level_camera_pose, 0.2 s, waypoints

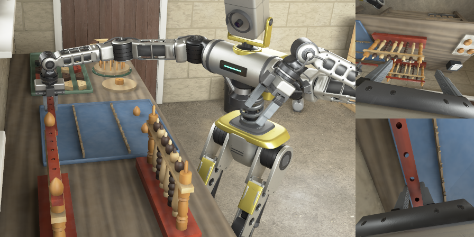R -464 798 1728, -4 99 13, 96 0 28, 28. L 247 523 1182, -53 85 -6, 11 0 -99, 110. Base. Camera 918, 3 43 90, 100 -6 0
R384699682496599513596500528028 L562631545447585494511500401110 B500500500

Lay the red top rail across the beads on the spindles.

R387696680496599513596500528000
